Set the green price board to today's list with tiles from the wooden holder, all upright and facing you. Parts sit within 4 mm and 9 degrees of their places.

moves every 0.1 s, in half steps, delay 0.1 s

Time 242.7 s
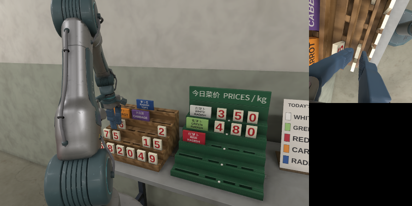C521 R443615473504600505458506410020e449491395

hold
hold
R502498499
R502500499
R502512499
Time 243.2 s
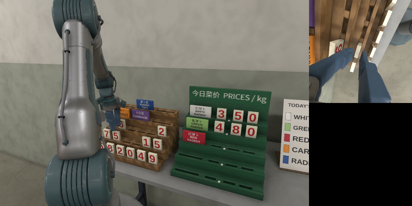C521 R442617474503600506458506410020e449492396

R502526499
R502538499
R502540499
R502532499
R502522499501502502500
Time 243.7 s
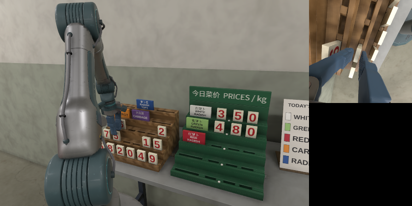C521 R442624474503600505458506410020e449495401

R502510499
hold
hold
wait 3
R503496496
hold
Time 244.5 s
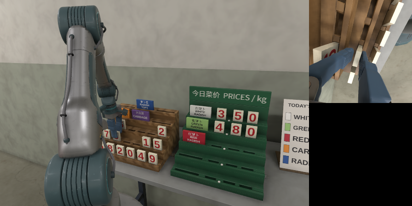C521 R442628474502600506457506410020e449496403

hold
R501498497
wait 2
R501498497500500500480
hold
R501496497
R501496497
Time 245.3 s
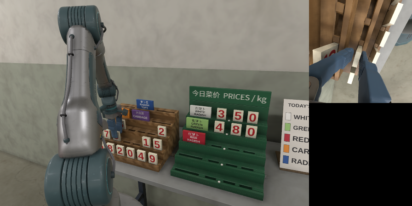C521 R442628474502600506457506410018e449496403

hold
hold
R501484497
R500460496
R503430492
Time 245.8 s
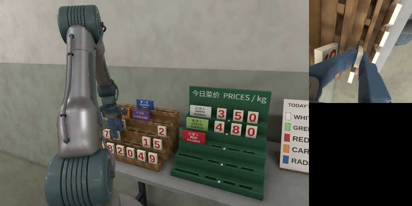C521 R442625474502600506457506410011e449495401

R507410488
R527410483
R559424474
R590446466
R614464460
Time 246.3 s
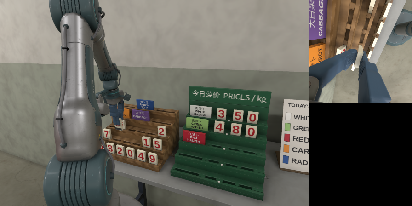C521 R453605469502600506457506410011e454486387

R627480455499500498500
R631486454
R631488454
R631486454
R631488454
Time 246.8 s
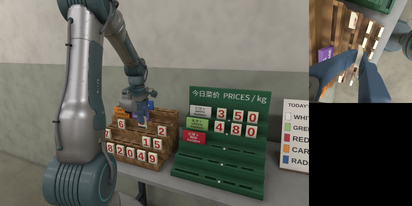C521 R485602459501600506457506410011e465483378

R631488454
R632488456
R632488456
R631488454
R629488455
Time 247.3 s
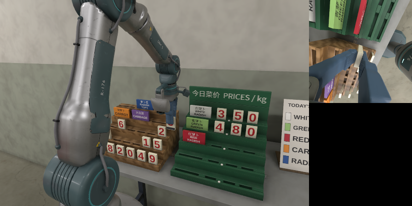C521 R514599449501600506457506410011e473483375

R629488455
R630488457498500496500
R626496458
R617510463
R592532470
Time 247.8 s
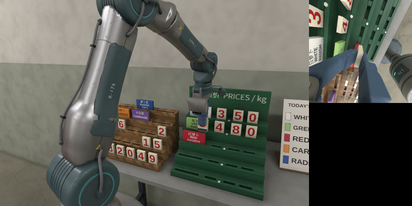C521 R547597438501600506457506410011e486486374

R560554483
R532562494
R511554499
R500534500
hold
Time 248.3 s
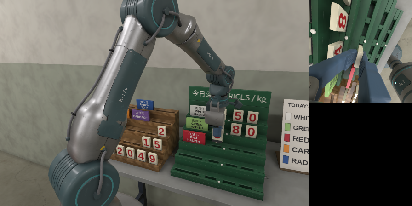C521 R558610435502600505457506410011e497492379

R498500501
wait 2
R497498499
hold
R496498500
R496498500
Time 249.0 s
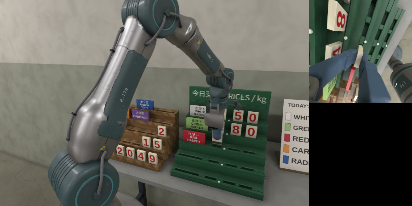C521 R558611435502600506457506410011e497493379

hold
hold
R497506499
R497516499
R497522499
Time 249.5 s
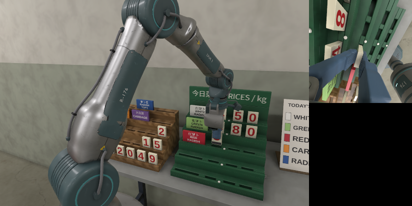C521 R558612435502600506457506410011e498493380

R497522499
R497518499
R497516499
R498508501
R497502499
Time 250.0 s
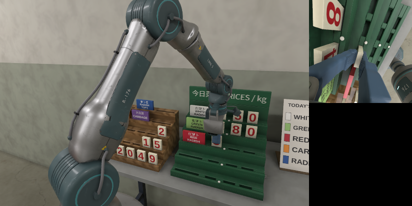C521 R558618436502600505457506410011e500495382

R497498499499500498500
hold
hold
hold
R497498499500500500510
R497498499500500500509
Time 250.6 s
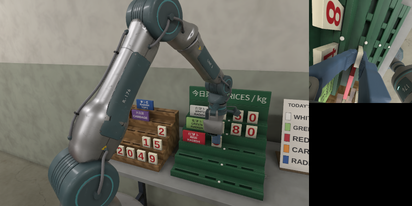C521 R558618436503600505457506410011e500495382

hold
R497498499
R496486497
R496464497
R490440498
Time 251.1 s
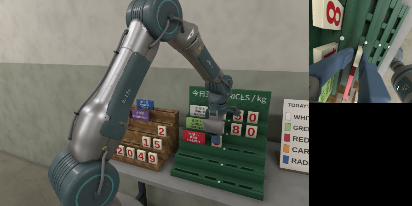C521 R558615435503600505457506410020e499494381

R481430502
R458434513
R430450529
R402468542
R388484548
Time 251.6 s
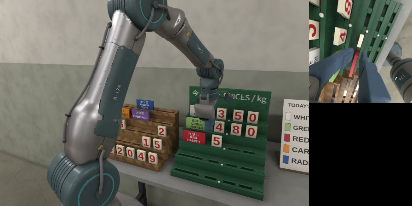C521 R548602439503600505457506410020e490489377

R382492551501500502500
R381496553
R380498554
R380500554
R388506548
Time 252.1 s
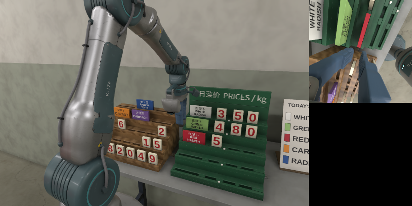C521 R516601454503600505457506410020e476485380

R403514543
R429522533
R459528521
R484522508
R496512500
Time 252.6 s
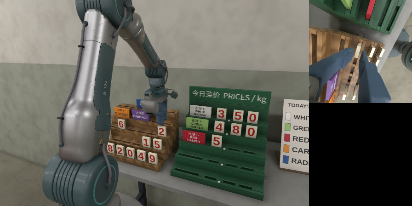C521 R500606461503600505457506410020e471486384

hold
R499498498
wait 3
R501498497
R503498496
hold
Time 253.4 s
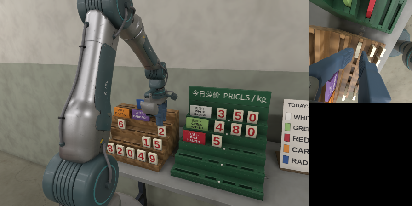C521 R500607462502600505457506410020e471487385

hold
hold
R500512500
R500526500
R500538500
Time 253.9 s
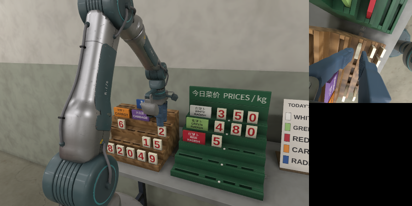C521 R501610462502600505457506410020e472488387

R501540502
R500534500
R500522500
R499510498
hold
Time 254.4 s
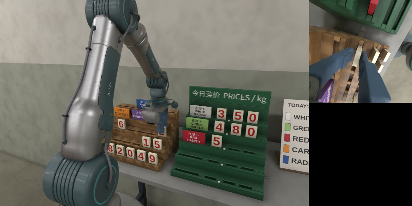C521 R501617462502600505457506410020e474490391

hold
hold
R499496498500500500480
hold
hold
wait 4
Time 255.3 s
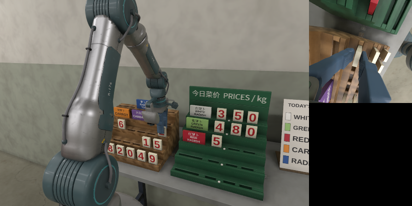C521 R501617462502600505457506410012e474490391

hold
R499484498
R498462496
R501432493
R506414489
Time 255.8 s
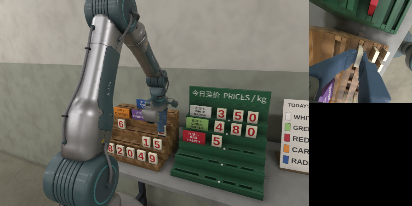C521 R501614462502600505457506410011e473489389

R526412481
R554428468
R583454456
R608476447500500500500
R621490441
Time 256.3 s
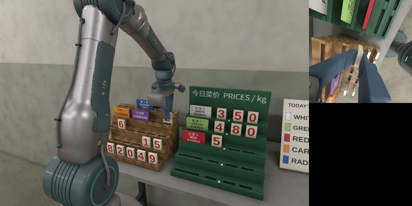C521 R510596456502600506457506410011e473484378

R625496441
R624498440
R622500441
R622500441
R623500442
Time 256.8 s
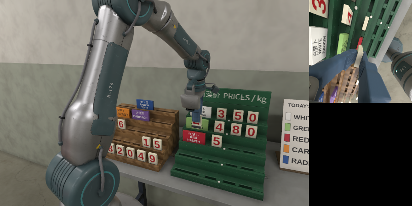C521 R541595442501600506457506410011e485486375

R620508444
R611520448
R590540460
R560558476
R529564491
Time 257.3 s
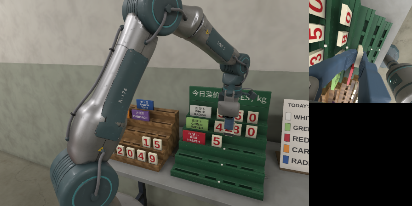C521 R570600429501600506457506410011e500492375

R510554498
R500534500
hold
R496502500
hold
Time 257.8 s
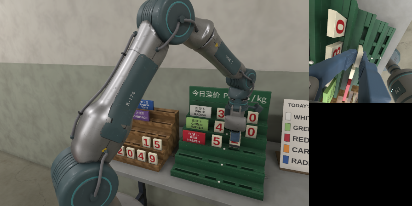C521 R574611428502600506457506410011e506496377

hold
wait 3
R496496500
hold
hold
hold
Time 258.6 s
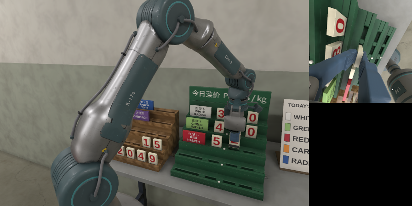C521 R574611428502600506457506410011e506496378

R497506499
R497514499499500498500
R497522499498500496500
R498520501
R497518499
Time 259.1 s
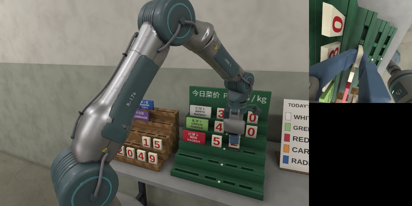C521 R574615428503600505457506410011e506497378

R497512499
R497506499
hold
hold
R497498499500500500510
R497498499500500500509
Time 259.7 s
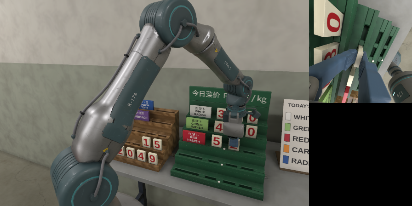C521 R574617428504600505457506410011e507498379

hold
hold
R497492499
R496472497
R494448496
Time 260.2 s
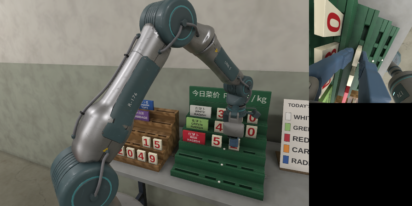C521 R574616428503600505457506410020e507498379

R482432500
R464434504
R432452514
R400474523501500502500
R378494531
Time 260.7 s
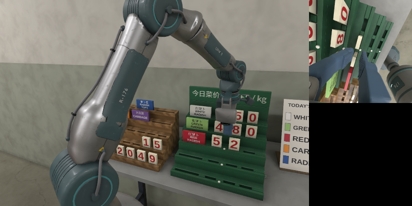C521 R564604430504600505457506410020e499492376

R369506533
R369514535
R369514535
R366514534
R366514534
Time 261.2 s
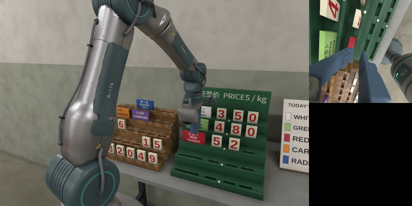C521 R532606439504600505457506410020e483485375

R366516534502500504500
R370518535
R382524531
R402530526
R435534517
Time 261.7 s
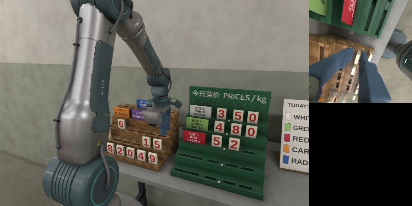C521 R501611447504600505457506410020e471483377

R465532510
R488520503
hold
R499498498
hold
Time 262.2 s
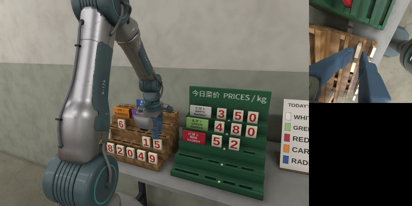C521 R494617449503600505457506410020e470485382

hold
hold
hold
R503498496
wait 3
R500512500
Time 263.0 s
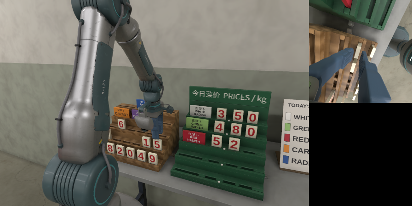C521 R495617449502600505457506410020e470485382

R500528500
R501540502
R501540502
R500534500
R499524498
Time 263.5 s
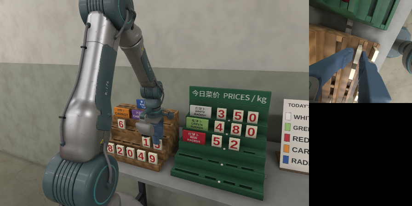C521 R495625450502600505457506410020e472488387

R499510498
hold
hold
R499498498502500499480
hold
hold
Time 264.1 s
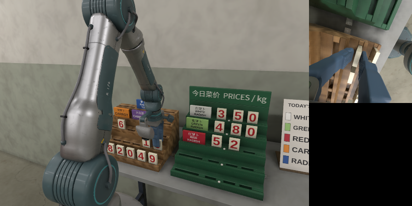C521 R495627450503600506457506410020e473489389

hold
hold
hold
R499492498
R499470498
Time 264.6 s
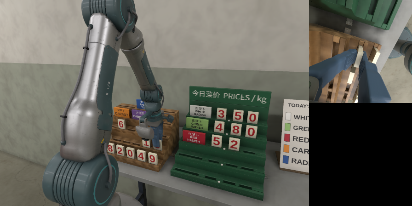C521 R495627450503600506457507410011e472489389

R500444496
R504416489
R514402487
R542408480
R574428474498500501500
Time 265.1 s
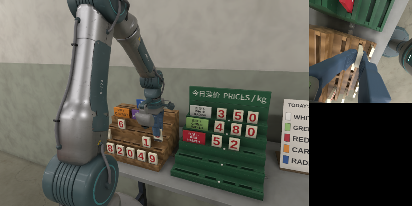C521 R497610448503600507457507410011e469483378

R607454465
R627470460
R634480457
R636484456
R636484456
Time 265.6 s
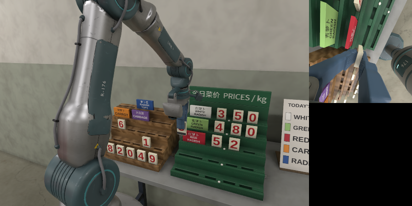C521 R525600439501600506457506410011e476482372

R637486458499500498500
R635484459
R635486459
R635486457
R633488458
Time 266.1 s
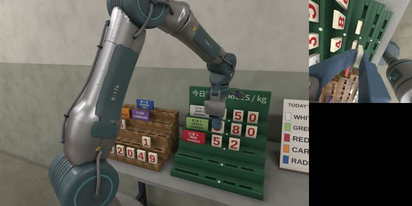C521 R560597429501600506458506410011e491487372

R622502463
R606522471
R573548481
R542566491
R517564499
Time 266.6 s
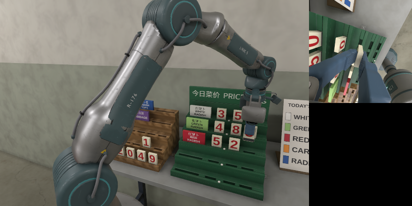C521 R586602422501600506458506410011e509497374

R505548502
R498524501
R496508500
hold
hold
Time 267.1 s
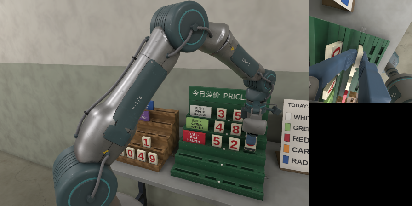C521 R587611422502600506457506410011e513501376

hold
hold
R496498500
hold
hold
R497496499
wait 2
R497504499499500498500
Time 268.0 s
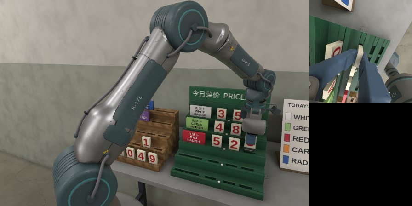C521 R587611422502600506457506410011e513501376

R497514499498500496500
R497522499498500496500
R497522499
R497518499
R497512499
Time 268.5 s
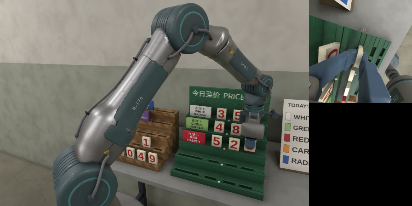C521 R587616422504600505458506410011e514502377

R497506499
hold
hold
R497498499500500500510
R497498499500500500509
hold
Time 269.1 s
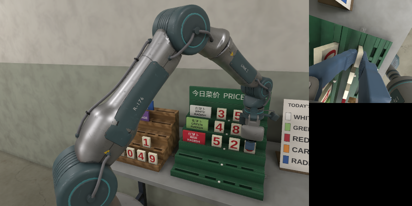C521 R587618422504600505458506410011e515503377

hold
R497492499
R495472498
R495446498
R485426500
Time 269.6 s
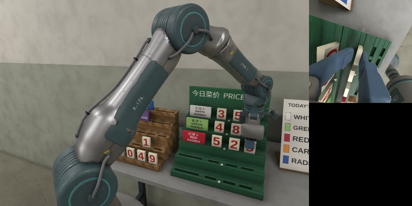C521 R587615422504600505457506410020e514502377

R471420509
R442432527
R415450544
R392470557
R382480564
